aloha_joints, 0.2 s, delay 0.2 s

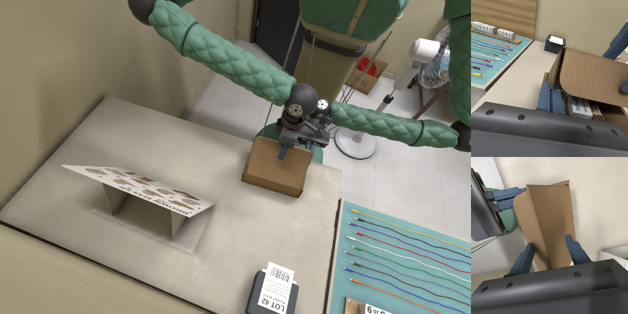R joints 75 30 -100 116 67 -79 -10, 597 11 970, 4 1 -100, 99 16 4, 61. L joints 24 39 -79 124 -41 -90 92, 563 102 906, 93 17 -32, 18 -98 2, 2. Torso joints 865. Base. Camera 1101 50 1641, -50 -20 -84, -45 89 5
[0.421, 0.680, -1.385, 2.163, -0.717, -1.574, 1.601, 0.02, 1.302, 0.524, -1.749, 2.028, 1.168, -1.387, -0.167, 0.56, 0.865, 0.000, 0.000, 0.000]

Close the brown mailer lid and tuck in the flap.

[0.420, 0.679, -1.385, 2.164, -0.716, -1.575, 1.600, 0.16, 1.317, 0.523, -1.727, 2.029, 1.267, -1.426, -0.186, 0.55, 0.865, 0.000, 0.000, 0.000]
